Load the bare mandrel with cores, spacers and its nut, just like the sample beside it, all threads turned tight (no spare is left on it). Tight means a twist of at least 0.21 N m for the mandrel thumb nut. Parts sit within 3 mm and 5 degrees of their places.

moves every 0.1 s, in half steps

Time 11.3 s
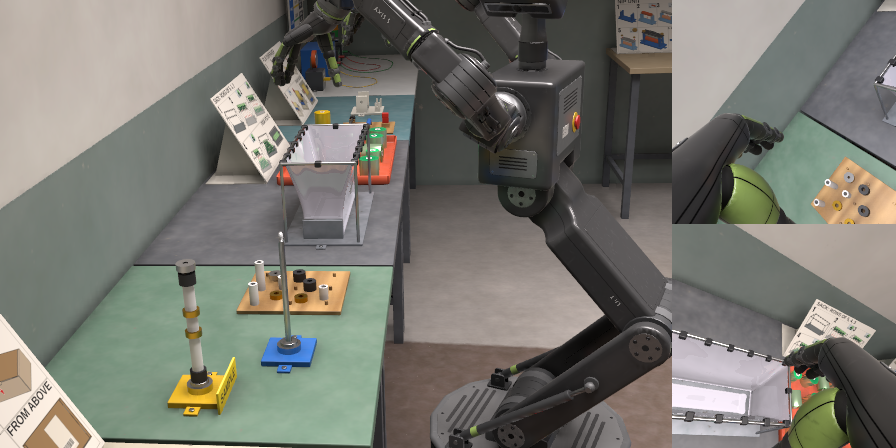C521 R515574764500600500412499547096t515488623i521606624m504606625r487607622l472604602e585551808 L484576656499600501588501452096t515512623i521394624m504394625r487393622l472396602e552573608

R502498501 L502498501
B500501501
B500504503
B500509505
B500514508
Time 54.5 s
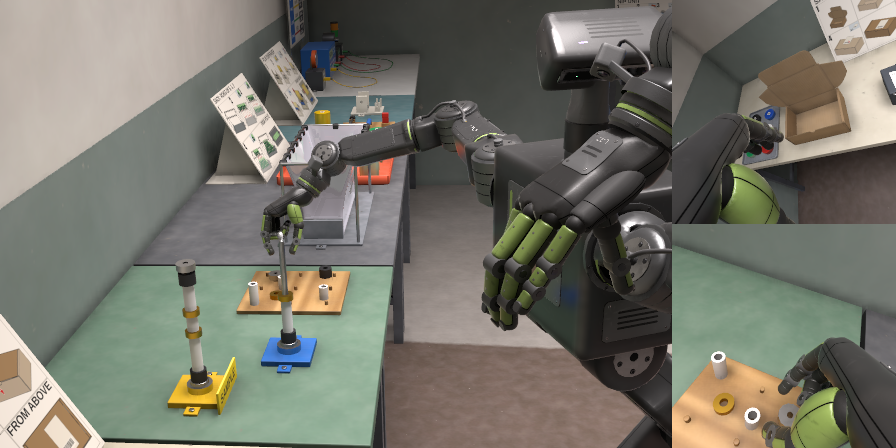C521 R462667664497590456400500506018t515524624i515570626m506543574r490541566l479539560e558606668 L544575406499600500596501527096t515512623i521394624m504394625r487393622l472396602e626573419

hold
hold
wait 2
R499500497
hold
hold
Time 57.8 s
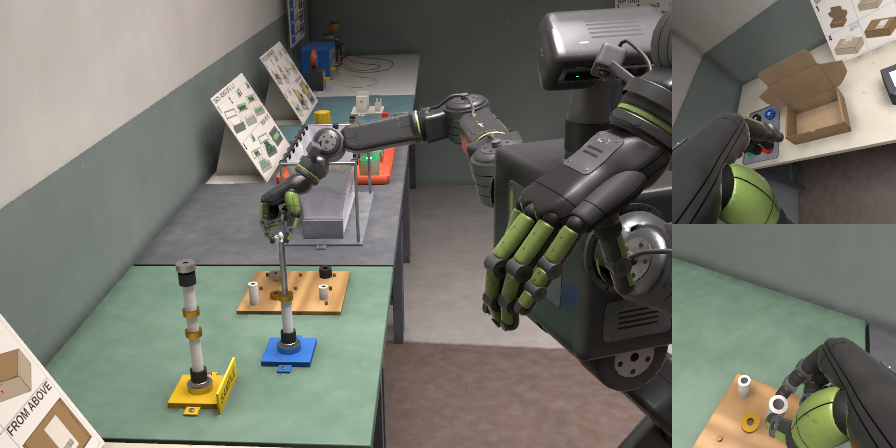C521 R462657654496590457400500509005t515532623i516560624m506544567r490540559l479540554e563603669 L544575406499600500596501527096t515512623i521394624m504394625r487393622l472396602e626573419

R505402448500508500500m500500497l500501498
R506406439500510500500
R505412432498510499500m500501498r499501499
R508420424498510499500
R509430416498510499500
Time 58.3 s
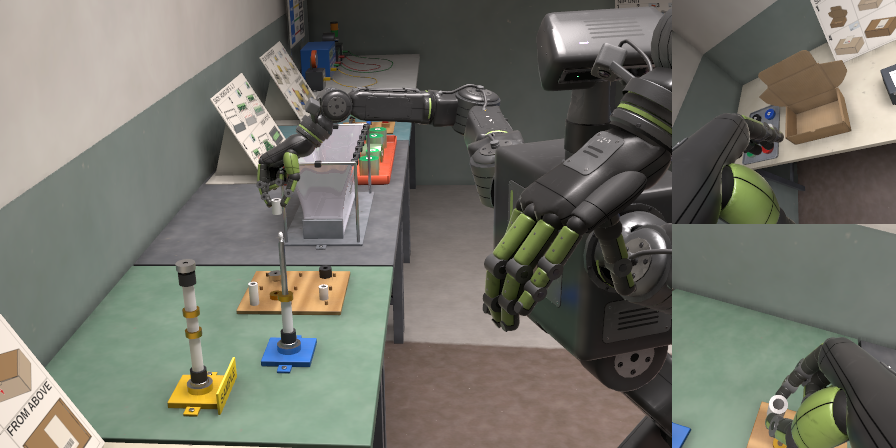C521 R465629636492590457402500519005t515532623i516560624m507545563r490541557l478541551e566599668 L544575406499600500596501527096t515512623i521394624m504394625r487393622l472396602e626573419

R509442408498508499500r500502499
R510456399e461508499
R511474393500502500500e447518497
R511486391500502500500
R512496392
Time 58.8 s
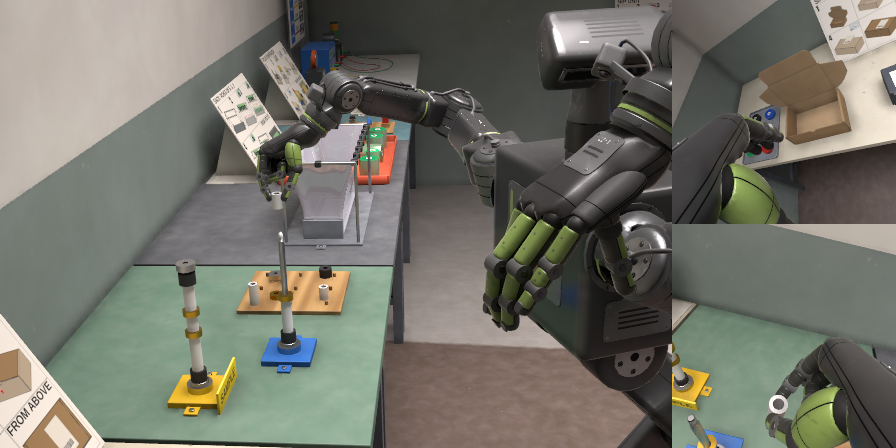C521 R467619612489590458403499523005t515532623i516560624m507545563r490543556l478541551e554601668 L544575406499600500596501527096t515512623i521394624m504394625r487393622l472396602e626573419

R512502396
R509502416
R506500439
R503500469
hold
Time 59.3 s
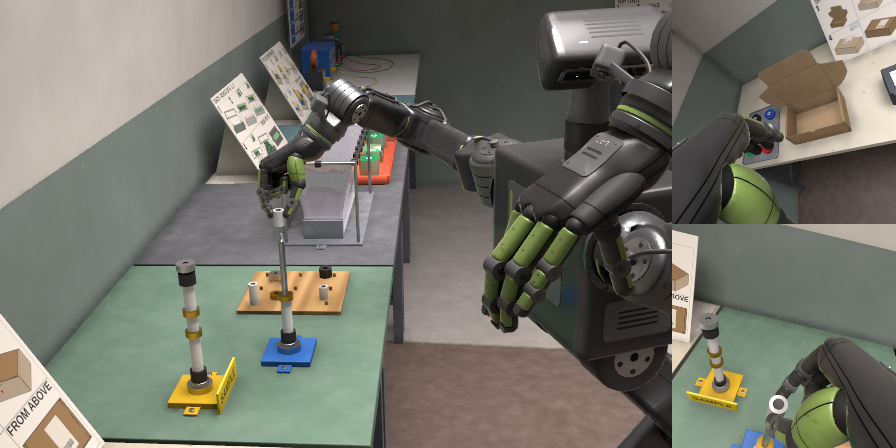C521 R470620589490590458403500524005t515532623i516560624m507545563r490543556l478541551e538606664 L544575406499600500596501527096t515512623i521394624m504394625r487393622l472396602e626573419

hold
hold
R500500500
R498502499
R498508499
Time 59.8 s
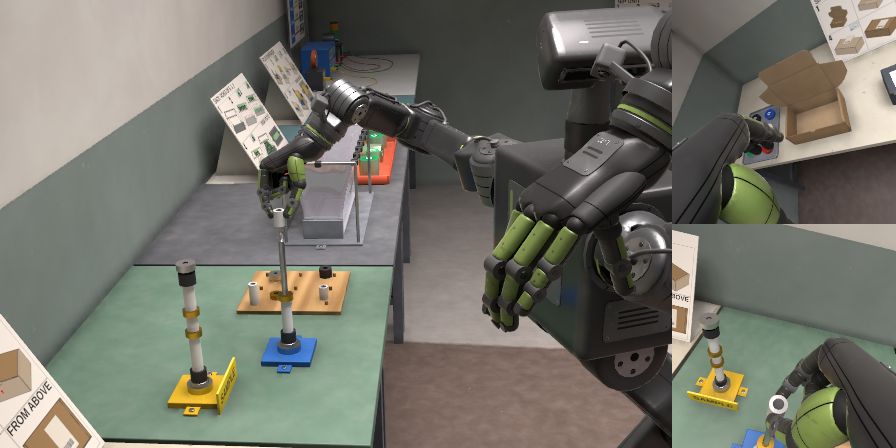C521 R470620589490590458403500523005t515532623i516560624m507545563r490543556l478541551e538606664 L544575406499600500596501527096t515512623i521394624m504394625r487393622l472396602e626573419

R500516500
R502522501
R502526501
R500526500
R497532501
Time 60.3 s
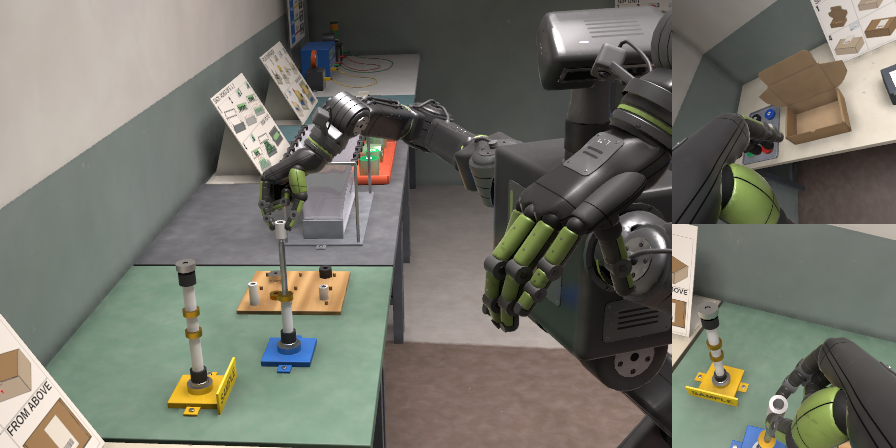C521 R470626589490590457403500523005t515532623i516560624m507545563r490543556l478541551e541605665 L544575406499600500596501527096t515512623i521394624m504394625r487393622l472396602e626573419

R499544502
R500562500
R499580502
R499586502
R500576500
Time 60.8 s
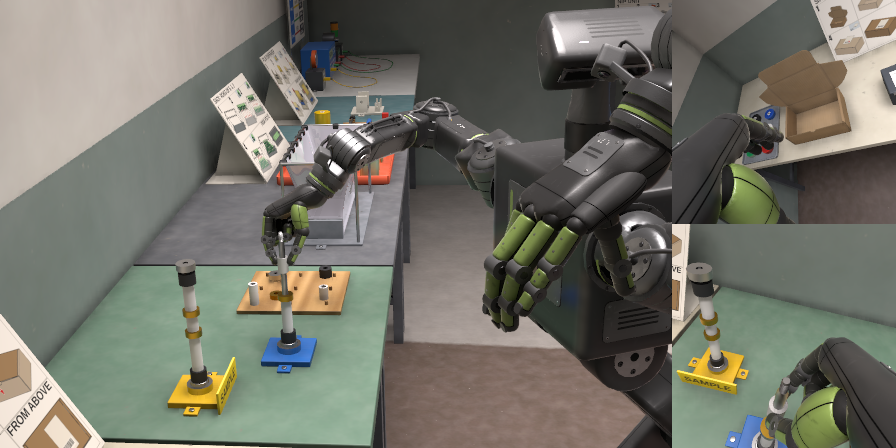C521 R470644589490590457403500523005t515532623i516560624m507545563r490543556l478541551e545604666 L544575406499600500596501527096t515512623i521394624m504394625r487393622l472396602e626573419

R500556500
R500534500
R500518500
R500506500
hold
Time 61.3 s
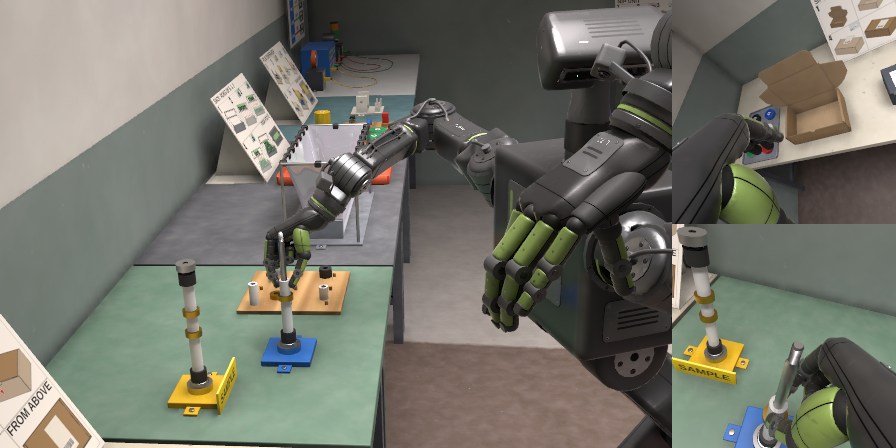C521 R470653589490590457403500523005t516533623i516560624m507545563r490543556l478541551e545604666 L544575406499600500596501527096t515512623i521394624m504394625r487393622l472396602e626573419

hold
Rt502518494i502484494
Rt502512497i501491498
Rt500494502i499510503m500500502r500499501
Rt500474503i498533502m500497504r500499502l500500501
Rt498459500i498540499m500498507r500499505l501498505
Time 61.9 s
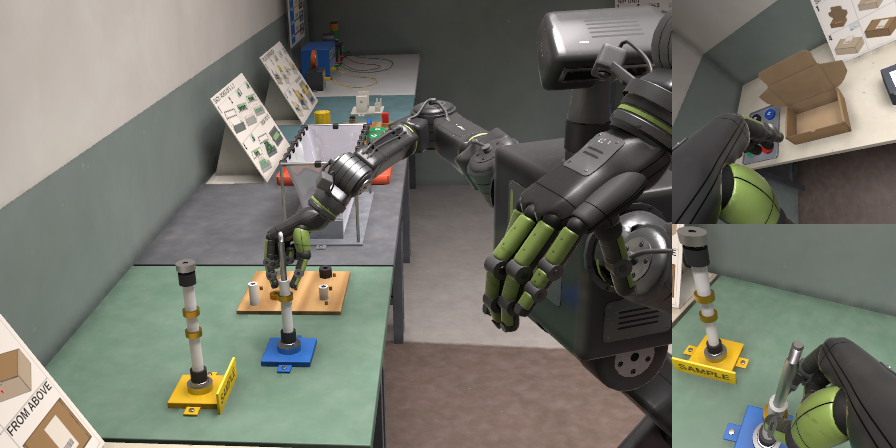C521 R470653589490590457403500523018t516525626i514573628m507544565r490542557l478541552e545604666 L544575406499600500596501527096t515512623i521394624m504394625r487393622l472396602e626573419

Rt500463498i500527498m500500508r500498506l500499504
Rt500479497i502515497m500501506r500499504l501498506
Rt500491498i502507498m500501504l500499504
Rr500500502
R500498504t500505501i500493501r500499504
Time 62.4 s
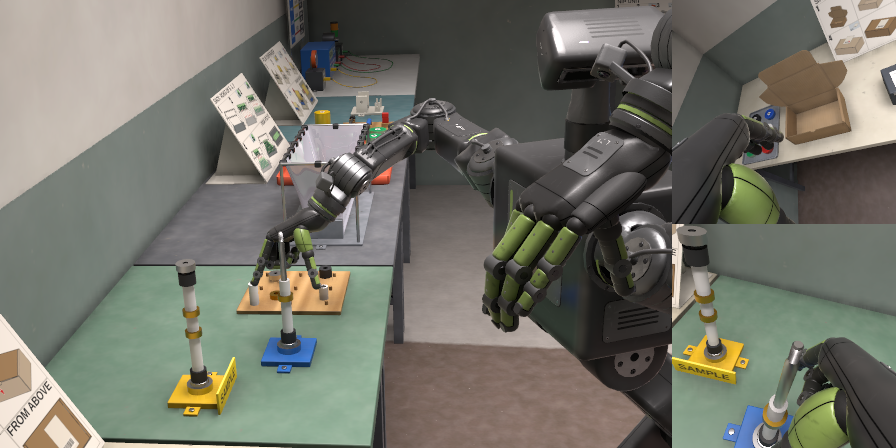C521 R470653589490590457403500523071t515488623i515604624m507544574r490541563l478539559e545604666 L544575406499600500596501527096t515512623i521394624m504394625r487393622l472396602e626573419

R503490521t500512501i500488501
R506484539t500514501i500488501r500500502
R501478550t500511497i500494498
R487478551t500510492i500492489
R456484536t500512483i500489483
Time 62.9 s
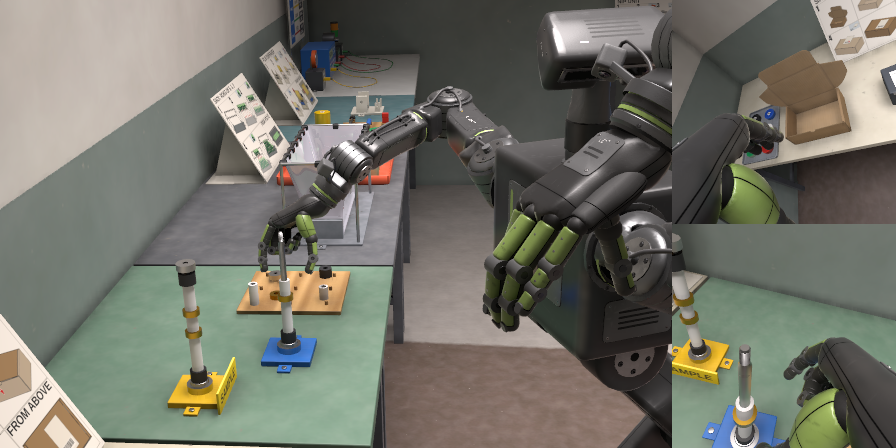C521 R470649598490590457403500523047t515505623i515589625m507544574r490540566l478539559e554598667 L544575406499600500596501527096t515512623i521394624m504394625r487393622l472396602e626573419

R427492522t501510485i501490484
R416504524t500508492i500495495
R422514540500498500500t499503499i500498500m500500499r500500499
R448528562500494500500t500502499i500497499m499500500r499500500
R478540579500492500500t501502498i501498497
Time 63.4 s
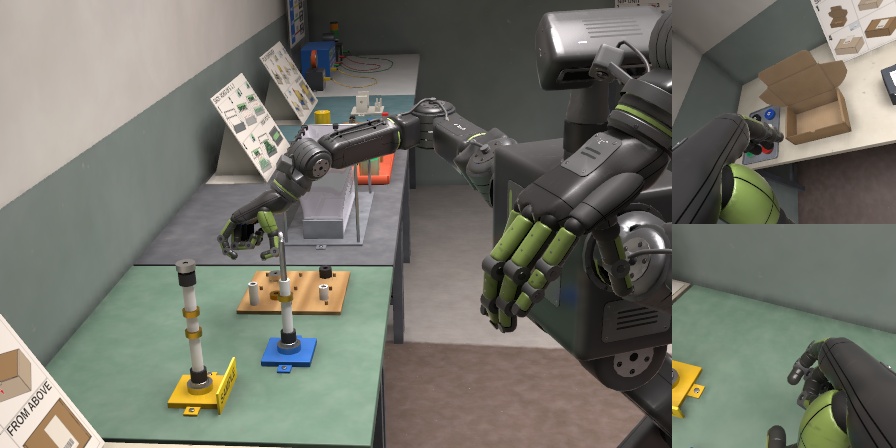C521 R452651609492590457402501521027t516518608i516576610m506544573r490540566l478539559e545604666 L543575406499600500596501527096t515512623i521394624m504394625r487393622l472396602e626573419

R502546589502492501500m500500501
R517550592501492503500t500501499i500499499e538482508
R522550595499490502500r501500500
R522550592500490500500
R521550589502490501500
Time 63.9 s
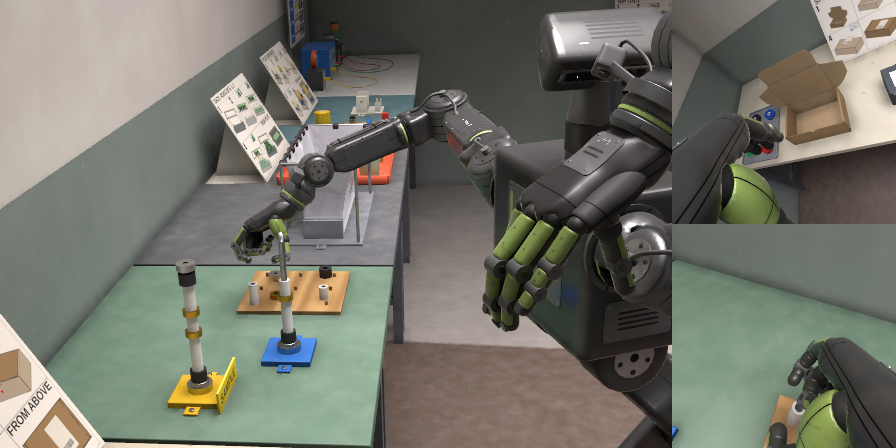C521 R455665634495590456401501512024t516520606i516574607m506544574r490540566l478539559e553600667 L544575406499600500596501527096t515512623i521394624m504394625r487393622l472396602e626573419

R520548587502492501500
R517538570500492500500
R512528548
R505514522
R501504506503498499500
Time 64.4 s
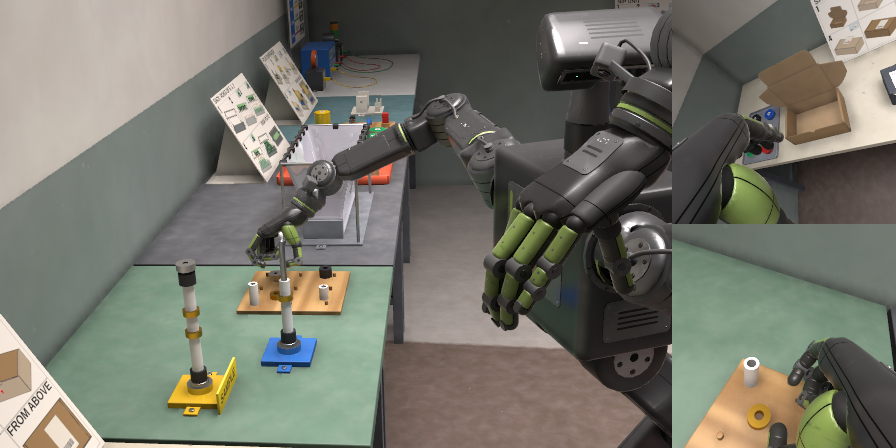C521 R460674651497590456400500507024t516520606i516574607m506544574r490540566l478539559e554602668 L544575406499600500596501527096t515512623i521394624m504394625r487393622l472396602e626573419

hold
hold
R499516483
R498536470
R499548468
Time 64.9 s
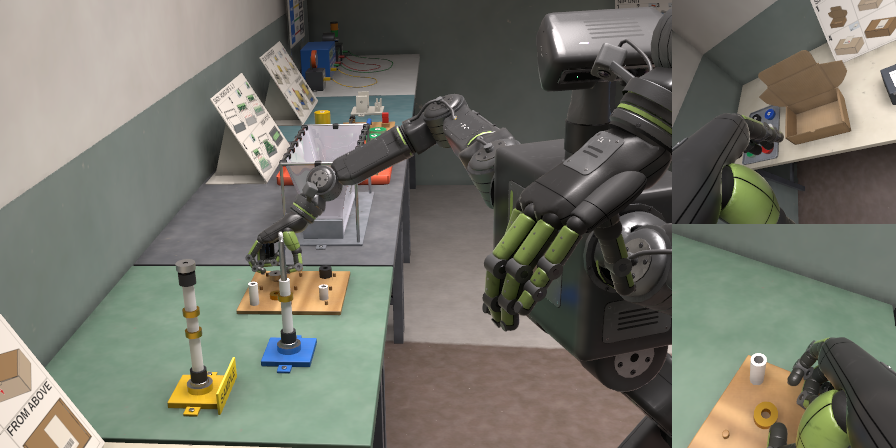C521 R460676648497590457400500506024t516520606i516574607m506544574r490540566l478539559e552603668 L544575406499600500596501527096t515512623i521394624m504394625r487393622l472396602e626573419

R499548476
R499542487
R499532494
R498516499
R500506500
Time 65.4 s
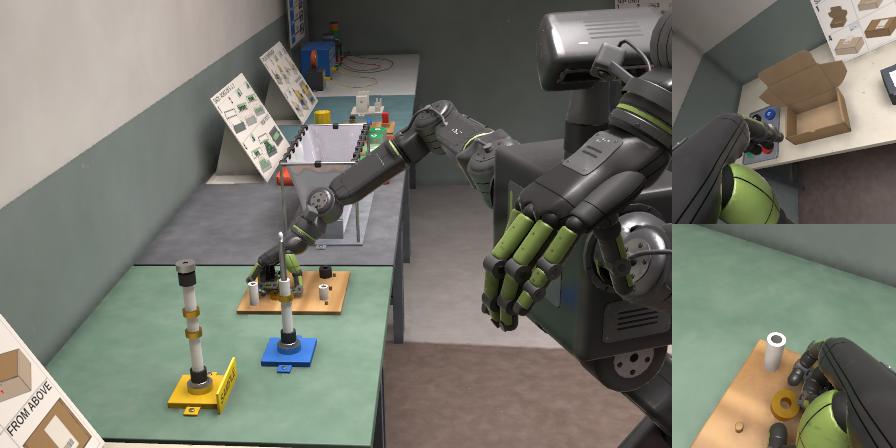C521 R459688644497590456400500506024t516520606i516574607m506544574r490540566l478539559e548606667 L544575406499600500596501527096t515512623i521394624m504394625r487393622l472396602e626573419

hold
hold
Rt501505500i501495500
Rt501511500i501489501
Ri501489501
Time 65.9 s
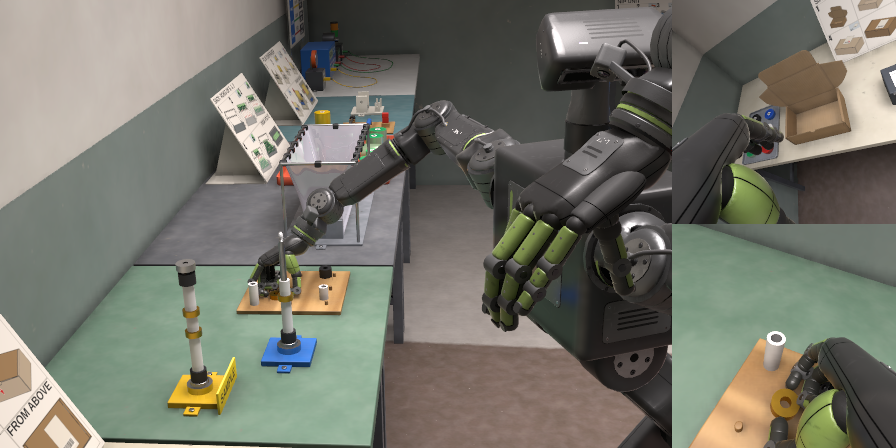C521 R459688644497590457400500506014t517526606i517567608m506544574r490540566l478539559e548606667 L544575406499600500596501527096t515512623i521394624m504394625r487393622l472396602e626573419

Rt501508500i501495500
Rt500498500
Rt500500498i501494496m500500498r500500498l501500499
Rt500505496i502489494m500500497r500500497l501500497
Rt501508496m500500497
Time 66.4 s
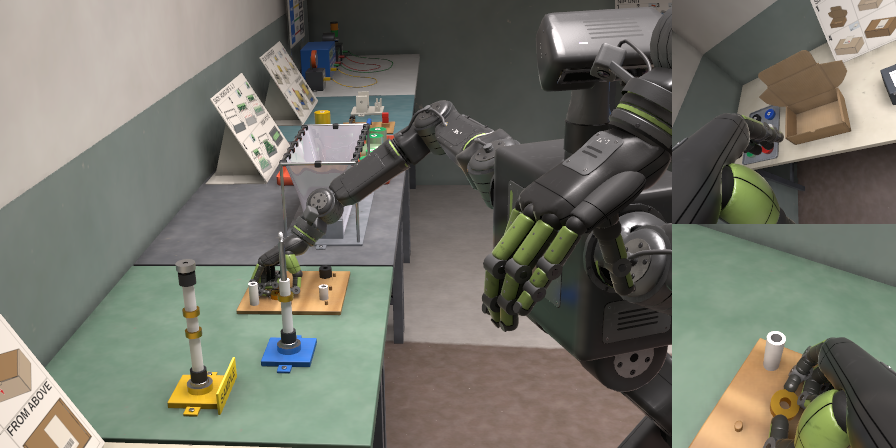C521 R459688644497590457400500506013t517526606i518564607m506544572r491540564l479539557e548606667 L544575406499600500596501527096t515512623i521394624m504394625r487393622l472396602e626573419

R498494499t501511496i502488495m500500497r500500497l501500497
R498476499m500500497r500500497
R498452499m500500497l500500498
R502424494m500500497r500500497l500500498
R502402485498502499500
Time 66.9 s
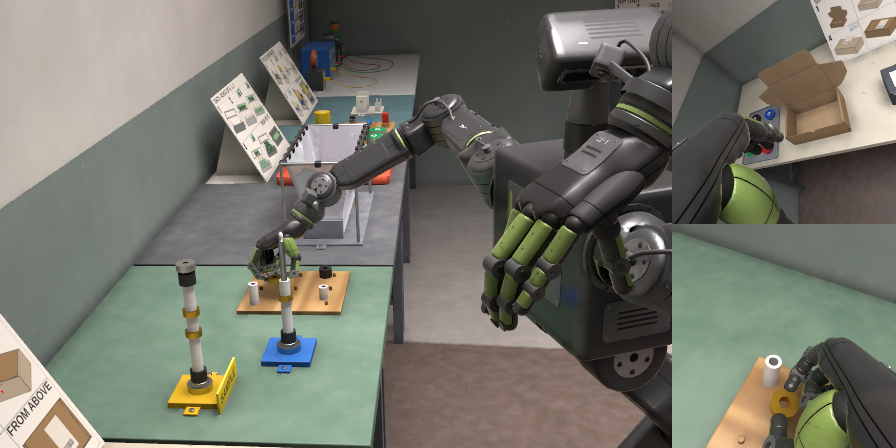C521 R459676644497590457400500506012t518527607i517565608m506544567r491540560l479539554e552603667 L544575406499600500596501527096t515512623i521394624m504394625r487393622l472396602e626573419

R503396476498504499500m500500497r499500497l500501498
R507396464500506500500
R508404450500506500500m500500497r500501498
R510410440498508499500m500501498l500501499e524476499
R512414434498510499500
